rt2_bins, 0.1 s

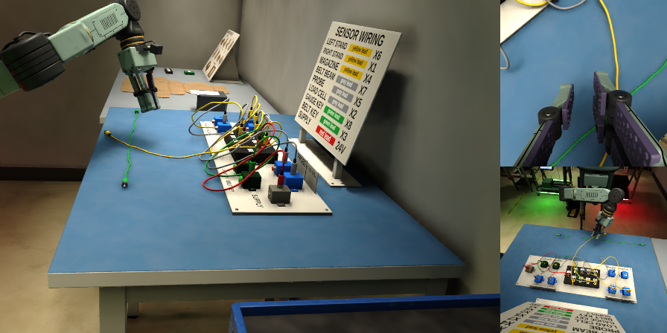R 724 48 115, 31 -28 -91, -66 -75 0, 20. Base. Camera 715 -1257 397, 21 92 -32, 98 -19 9

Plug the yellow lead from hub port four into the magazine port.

0 111 138 122 140 139 116 213 128 128 128
